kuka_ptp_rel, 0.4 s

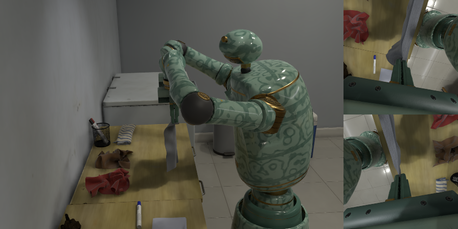R joints 132 26 -86 112 157 -118 37, 420 -70 1025, 0 0 -100, 100 -1 0, 2. L joints 124 37 -78 116 162 -130 41, 422 132 1022, -2 0 -100, -100 0 2, 2. Torso joints 185. Base. Camera 476 1404 1482, -3 -94 -33, -100 4 -3

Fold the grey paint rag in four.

R: PTP_REL {A1 0.02, A2 -0.10, A3 -0.06, A4 -0.17, A5 -0.02, A6 0.01, A7 -0.09}
R: GRIP(0.0)
L: PTP_REL {A1 0.05, A2 -0.04, A3 -0.06, A4 -0.08, A5 -0.02, A6 0.05, A7 -0.07}
L: GRIP(0.0)
